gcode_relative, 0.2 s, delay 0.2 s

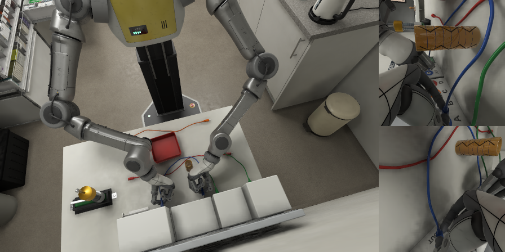R 747 -127 928, 74 -29 -60, 2 91 -42, 1, tips 18 38 122, 19 62 124, 7 48 68, -11 47 60. L 748 39 929, 79 -5 -61, 6 100 0, 3, tips 17 -33 123, 20 -56 124, 7 -49 68, -11 -46 60. Base. Camera 870 1 1811, -44 7 -90, 25 97 -5

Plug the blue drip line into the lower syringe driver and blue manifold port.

T1 G91 G1 X0.0 Y0.0 Z0.0 A0.0 B0.0 C0.0 S0.0
T2 G91 G1 X0.0 Y0.0 Z0.0 A0.0 B0.0 C0.0 S0.0
